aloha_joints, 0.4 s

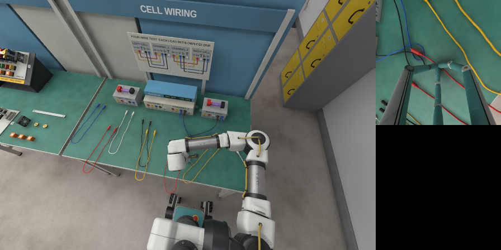R joints 92 8 -97 114 -119 95 115, 430 82 13, 42 -6 -91, -90 13 -43, 0, tips 0 -6 200, 7 2 199, -6 2 199. Torso joints 280. Base. Camera 124 9 986, 47 10 -88, 20 -98 0
[1.609, 0.146, -1.697, 1.997, -2.080, 1.662, 2.010, 0.00, 0.000, -0.006, 0.200, 0.007, 0.002, 0.199, -0.006, 0.002, 0.199, 0.280, 0.000, 0.000, 0.000]

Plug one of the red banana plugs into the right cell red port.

[1.602, 0.131, -1.700, 2.013, -2.081, 1.678, 2.039, 0.00, 0.000, 0.003, 0.199, -0.002, -0.001, 0.199, 0.002, -0.001, 0.199, 0.279, 0.000, 0.000, 0.000]
